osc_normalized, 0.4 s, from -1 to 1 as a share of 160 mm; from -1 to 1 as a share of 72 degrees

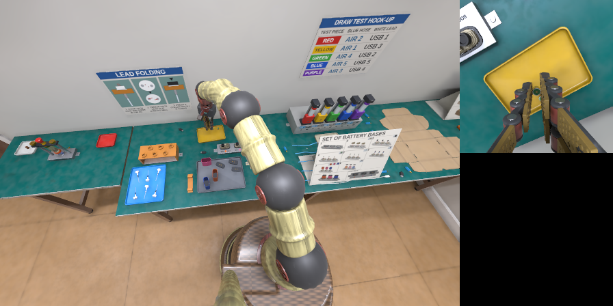R 726 326 98, 1 1 -100, 31 95 1, 10. Base. Camera 49 197 930, 51 0 -86, 1 -100 0

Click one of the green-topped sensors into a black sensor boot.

[-0.434, -0.338, 0.038, 0.004, 0.001, -0.407, 0.99, 0.000, 0.000, 0.000]
